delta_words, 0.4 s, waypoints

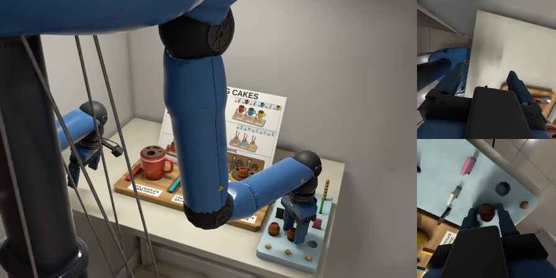R 255 798 856, 0 100 0, 39 0 -92, 45. L -357 741 1029, -26 96 10, 34 0 94, 94. Base. Camera 843, 1 51 86, 100 -3 0

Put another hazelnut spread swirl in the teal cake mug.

R right 0 tipaway 0 close 18 L right 0 tipaway 0 B500500500
